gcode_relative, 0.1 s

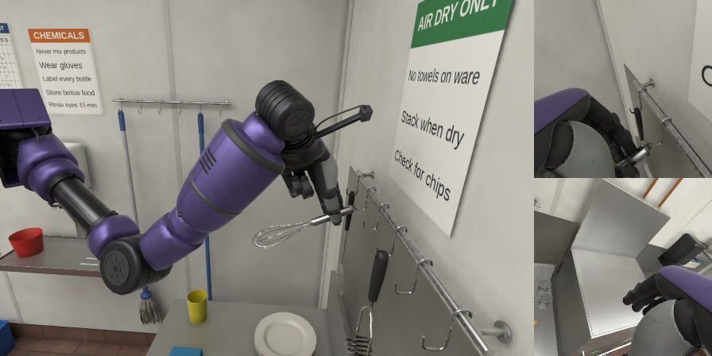R 559 55 1795, 0 0 -100, 100 0 0, 168, tips 26 -19 216, 37 182 218, 7 183 219, -22 184 213, -49 181 180. L 691 905 1495, 27 27 -92, 71 -70 1, 14, tips 26 -59 217, 42 -99 219, 12 -99 219, -18 -75 98, -39 -73 89. Camera 1085 322 1825, -70 63 -34, 66 75 2

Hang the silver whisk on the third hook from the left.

T2 G91 G1 X-0.9 Y-1.0 Z4.0 A-1.9 B2.2 C0.2 S0.0
